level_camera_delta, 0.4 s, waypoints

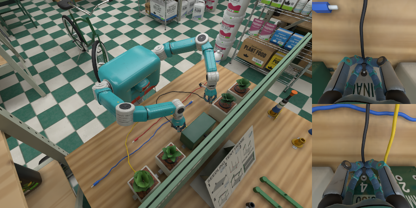R 118 915 474, 10 99 -12, 99 -10 -5, 12, tips 0 -10 122, 10 0 121, 0 15 122, -14 0 122. L 366 915 699, 12 98 -14, 6 14 99, 12, tips 0 11 122, 11 0 122, 0 -14 123, -15 0 123. Base. Camera 1791, -3 80 59, 100 3 0

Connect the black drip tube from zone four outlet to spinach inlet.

R508500491499500499488t500522484i469500474m500467475r533500474 L507500491499500499488t500484490i476500484m500526483r526500483 B499500500
